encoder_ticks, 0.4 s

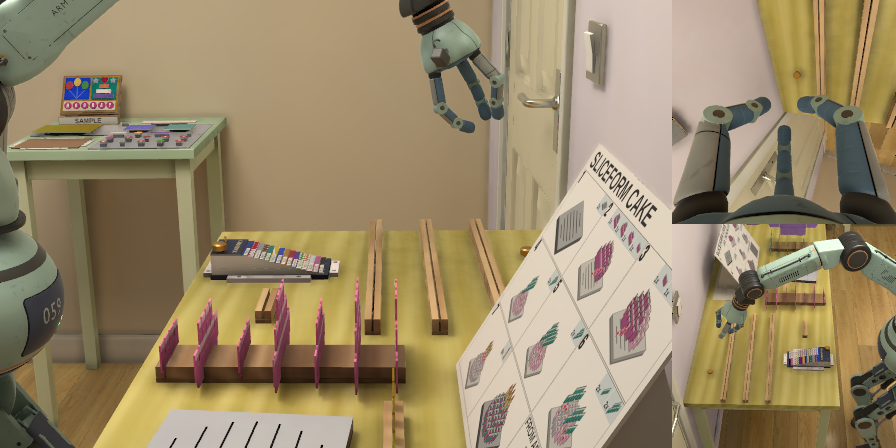R joints -15 36 64 -14 47 -116, 693 150 230, 46 -2 -89, -66 67 -36, 36, tips 0 -26 147, 23 13 147, -22 13 146. Torso joints 258. Base. Camera 543 -1264 463, -5 96 -27, 100 5 -2
1875,2453,2777,1887,2577,728,36,0,-26,147,23,13,147,-22,13,146,258,0,0,2048

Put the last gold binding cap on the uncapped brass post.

1875,2517,2707,1863,2547,551,36,0,-26,147,23,13,146,-22,13,146,258,0,0,2048
